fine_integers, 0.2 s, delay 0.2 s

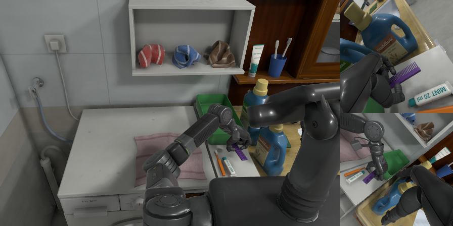R 400 -220 242, 13 6 -99, 89 43 15, 96, tips 15 -12 123, 21 106 124, 4 106 125, -13 107 122, -28 104 102. L 513 -102 48, 0 0 -100, -22 98 1, 13, tips 17 -27 106, 17 -66 108, 6 -44 64, -10 -42 57, -22 -42 52. Base. Camera -252 249 786, 81 -7 -58, -6 -100 3
40046,-21956,24215,16309,25861,1892,9600,1498,-1208,12305,2110,10568,12423,395,10636,12531,-1255,10674,12161,-2816,10440,10220,51301,-10162,4751,3483,-31185,-78,1338,1714,-2690,10636,1748,-6627,10774,608,-4430,6415,-1042,-4205,5731,-2194,-4169,5226,0,0,0

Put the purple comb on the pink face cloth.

40038,-21947,24211,16310,25862,1889,9600,1492,-1200,12307,2113,10562,12425,393,10631,12533,-1256,10666,12164,-2816,10434,10224,51619,-5511,6221,7008,-30589,-82,0,1678,-2929,10499,1749,-6180,10592,609,-4387,6439,-1012,-4145,5757,-2159,-4169,5212,0,3,1
